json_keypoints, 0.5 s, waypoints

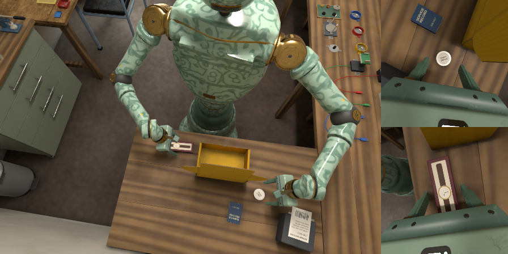R 392 -83 877, -10 41 -91, 97 23 0, 76. L 471 360 927, 14 -40 -90, -94 -33 0, 72. Base. Camera 654 112 1893, -34 -15 -93, -33 94 -3
{"right": {"points": [403.8, -132.1, 985.3, 345.5, -93.9, 876.5, 438.8, -71.4, 876.7]}, "left": {"points": [454.6, 408.7, 1035.9, 428.0, 345.1, 927.4, 514.9, 375.3, 927.4]}, "base": [0.0, 0.0, 0.000]}

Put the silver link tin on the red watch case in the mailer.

{"right": {"points": [402.4, -130.3, 979.0, 359.5, -88.2, 870.0, 423.8, -73.4, 870.4]}, "left": {"points": [455.4, 408.5, 1036.4, 428.8, 345.0, 927.9, 515.7, 375.2, 927.9]}}
